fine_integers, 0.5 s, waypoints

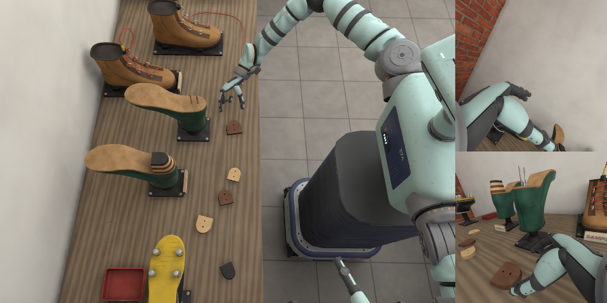R 534 -265 54, -13 77 -63, 99 16 -1, 45, tips 13 0 105, 13 78 105, 5 36 62. L 398 331 509, 63 -75 -18, -76 -65 2, 81, tips 13 10 103, 18 -89 104, 3 -89 105. Camera 542 336 1052, 0 -39 -92, -100 -1 0
53442,-26495,5449,-15329,-17934,-7258,4501,1280,-24,10470,1259,7842,10524,543,3632,6209,39785,33145,50933,18803,-8471,15511,8060,1270,1026,10333,1784,-8897,10429,342,-8946,10527

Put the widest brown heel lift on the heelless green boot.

52714,-22260,2042,-15335,-17931,-7256,4518,1295,47,10452,1246,7890,10565,544,3612,6176,39773,33132,50938,18807,-8472,15510,8060,1268,1025,10334,1784,-8896,10429,342,-8945,10527
